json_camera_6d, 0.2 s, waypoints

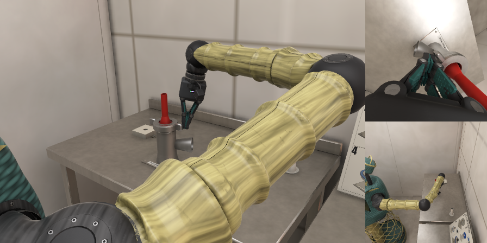R 11 1 1076, -18 91 38, -98 -18 -4, 0. Base. Camera 545, -3 -93 -36
{"arm": {"position": [0.011, 0.001, 1.076], "rotation": [-0.036, 0.380, -0.924, -0.983, -0.179, -0.035], "gripper": 0.000}, "base": [0.000, 0.000, 0.000]}

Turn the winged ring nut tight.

{"arm": {"position": [0.005, 0.014, 1.045], "rotation": [-0.031, 0.459, -0.888, -0.988, -0.150, -0.043], "gripper": 0.000}, "base": [0.000, 0.000, 0.000]}
